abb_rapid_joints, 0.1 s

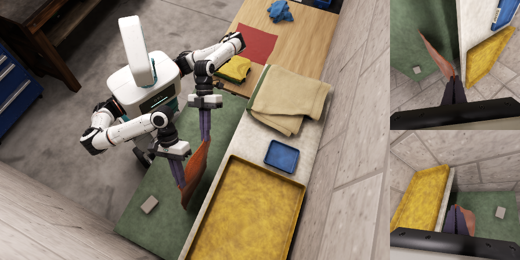R joints 132 21 -87 71 -99 104 -68, 581 -178 435, 62 -24 -74, -76 -43 -50, 3. L joints 136 31 -88 94 -76 68 -4, 499 2 437, 62 -47 -62, 78 37 50, 3. Torso joints 238. Base. Camera 779 -263 1298, -35 27 -90, 62 78 -1
T_ROB_R: MoveAbsJ [131.5,20.7,-87.5,70.5,-98.9,103.9,-67.7], vmax, fine, tool0;
T_ROB_R: g_MoveTo 2.8;
T_ROB_L: MoveAbsJ [136.2,30.8,-88.0,94.4,-75.6,67.6,-3.7], vmax, fine, tool0;
T_ROB_L: g_MoveTo 2.8;
Set_torso [237.8];
Set_base [0.0,0.0,0.0];

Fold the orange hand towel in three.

T_ROB_R: MoveAbsJ [131.6,20.8,-87.5,70.7,-98.9,103.8,-67.5], vmax, fine, tool0;
T_ROB_R: g_MoveTo 1.2;
T_ROB_L: MoveAbsJ [136.3,30.8,-88.0,94.5,-75.7,67.5,-3.6], vmax, fine, tool0;
T_ROB_L: g_MoveTo 0.0;
